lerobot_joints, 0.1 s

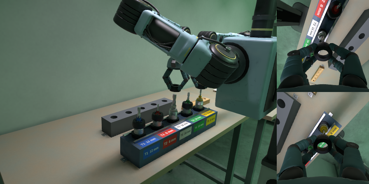R joints 100 51 -88 135 101 -92 -133, 322 -133 223, 0 1 -100, -80 -60 0, 27, tips 19 -22 129, 19 22 130, -19 21 130, -19 -22 130. L joints 123 27 -107 120 -65 76 112, 342 43 241, 0 0 -100, 90 44 0, 26, tips 20 22 129, 19 -21 130, -19 -22 130, -19 22 130. Torso joints 704. Base. Camera -200 747 490, 71 -63 -31, -66 -75 2
{"right_j1.pos": 99.6, "right_j2.pos": 51.5, "right_j3.pos": -87.8, "right_j4.pos": 135.2, "right_j5.pos": 100.9, "right_j6.pos": -92.3, "right_j7.pos": -132.9, "right_grip.pos": 25, "right_thumb_x.pos": 19.2, "right_thumb_y.pos": -21.6, "right_thumb_z.pos": 129.3, "right_index_x.pos": 18.6, "right_index_y.pos": 22.0, "right_index_z.pos": 130.2, "right_middle_x.pos": -18.6, "right_middle_y.pos": 20.9, "right_middle_z.pos": 129.8, "right_ring_x.pos": -18.6, "right_ring_y.pos": -22.4, "right_ring_z.pos": 130.0, "left_j1.pos": 122.8, "left_j2.pos": 27.4, "left_j3.pos": -106.6, "left_j4.pos": 120.3, "left_j5.pos": -65.0, "left_j6.pos": 75.9, "left_j7.pos": 111.8, "left_grip.pos": 24, "left_thumb_x.pos": 19.7, "left_thumb_y.pos": 21.6, "left_thumb_z.pos": 129.2, "left_index_x.pos": 18.6, "left_index_y.pos": -21.0, "left_index_z.pos": 130.1, "left_middle_x.pos": -18.6, "left_middle_y.pos": -22.2, "left_middle_z.pos": 130.2, "left_ring_x.pos": -18.6, "left_ring_y.pos": 22.4, "left_ring_z.pos": 130.4, "t1.pos": 704.1, "forward.pos": 0.0, "left.pos": 0.0, "turn_left.pos": 0.0}

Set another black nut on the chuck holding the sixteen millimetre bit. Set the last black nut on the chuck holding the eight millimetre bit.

{"right_j1.pos": 99.0, "right_j2.pos": 53.7, "right_j3.pos": -87.9, "right_j4.pos": 135.1, "right_j5.pos": 100.3, "right_j6.pos": -92.5, "right_j7.pos": -138.2, "right_grip.pos": 11, "right_thumb_x.pos": 17.1, "right_thumb_y.pos": 5.8, "right_thumb_z.pos": 116.2, "right_index_x.pos": 21.6, "right_index_y.pos": -23.0, "right_index_z.pos": 99.2, "right_middle_x.pos": -15.6, "right_middle_y.pos": -22.3, "right_middle_z.pos": 101.8, "right_ring_x.pos": -15.6, "right_ring_y.pos": 22.2, "right_ring_z.pos": 101.0, "left_j1.pos": 123.7, "left_j2.pos": 29.3, "left_j3.pos": -107.5, "left_j4.pos": 123.0, "left_j5.pos": -65.0, "left_j6.pos": 75.2, "left_j7.pos": 116.4, "left_grip.pos": 10, "left_thumb_x.pos": 17.4, "left_thumb_y.pos": -5.8, "left_thumb_z.pos": 116.9, "left_index_x.pos": 21.6, "left_index_y.pos": 22.0, "left_index_z.pos": 101.1, "left_middle_x.pos": -15.6, "left_middle_y.pos": 21.8, "left_middle_z.pos": 100.2, "left_ring_x.pos": -15.6, "left_ring_y.pos": -22.6, "left_ring_z.pos": 98.4, "t1.pos": 704.1, "forward.pos": 0.3, "left.pos": 0.1, "turn_left.pos": 0.0}
